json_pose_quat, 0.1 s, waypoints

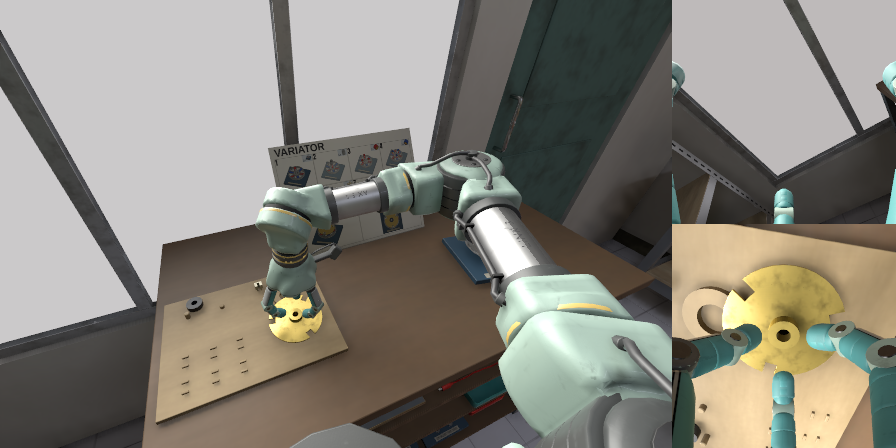R 475 -161 59, 10 -1 -100, -87 48 -9, 39, tips 0 -27 147, 24 14 146, -24 13 146. L 398 392 412, 98 -20 -7, -21 -98 -5, 142, tips 0 82 147, 71 -41 147, -71 -41 147. Base. Head -30 36. Camera 101 -42 543, 70 -40 -59, -50 -87 0
{"right": {"position": [0.475, -0.161, 0.059], "rotation": [0.041, -0.507, 0.861, -0.029], "gripper": 0.039, "thumb": [0.000, -0.027, 0.147], "index": [0.024, 0.014, 0.146], "middle": [-0.024, 0.013, 0.146]}, "left": {"position": [0.398, 0.392, 0.412], "rotation": [0.052, 0.726, -0.093, 0.679], "gripper": 0.142, "thumb": [0.000, 0.082, 0.147], "index": [0.071, -0.041, 0.147], "middle": [-0.071, -0.041, 0.147]}, "base": [0.000, 0.000, 0.000], "head": [-0.519, 0.627]}

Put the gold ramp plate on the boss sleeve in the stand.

{"right": {"position": [0.478, -0.160, 0.038], "rotation": [0.032, -0.511, 0.859, -0.024], "gripper": 0.038, "middle": [-0.024, 0.014, 0.146]}, "left": {"position": [0.398, 0.391, 0.413], "rotation": [0.052, 0.726, -0.093, 0.680]}, "base": [0.000, 0.001, 0.000], "head": [-0.518, 0.627]}
